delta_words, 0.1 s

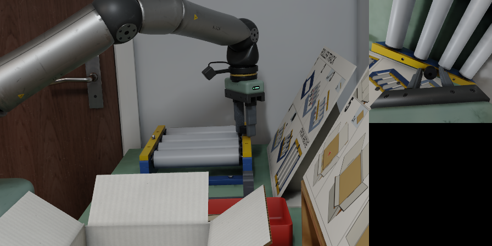R 127 313 1333, 0 100 0, -40 0 92, 42. Camera 400, -1 21 98, 100 6 0

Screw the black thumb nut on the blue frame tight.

R right 0 ccw 29
